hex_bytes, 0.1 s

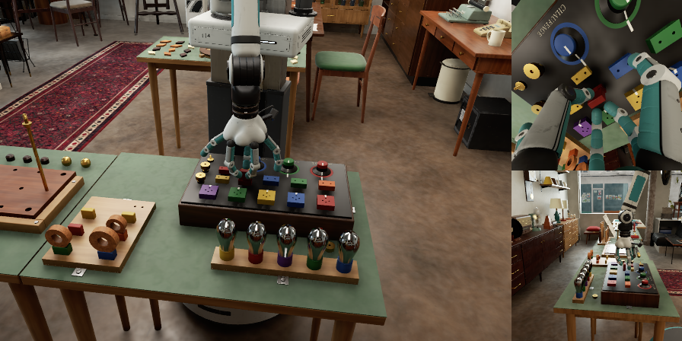R -12 518 844, 1 100 2, -13 2 -99, 25, tips 0 -20 146, 78 -25 147, 12 17 146, -12 17 147, -111 -36 130. Base. Camera 633, 2 53 85, 100 -3 0

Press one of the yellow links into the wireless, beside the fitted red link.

78A83978E800800800D77800800800800800800800800800800800800800800800800800800
